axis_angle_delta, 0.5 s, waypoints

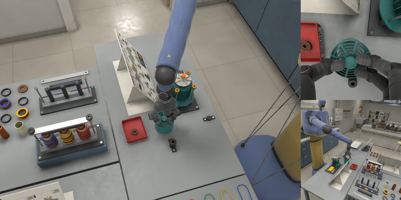R 772 -196 106, -3 0 -100, -100 1 3, 20, tips 0 -24 160, 15 20 161, -15 18 161. Base. Camera 1033 484 1357, -15 -54 -83, -96 27 0

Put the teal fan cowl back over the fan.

position: -4.5 -4.9 17.9; rotation: -0.01 -0.01 -1.00 16.4; gripper: 0.6; thumb: 0.0 1.1 -0.6; index: 0.0 -1.0 -0.5; middle: 0.0 -0.9 -0.4
base: 0.0 0.0 0.0
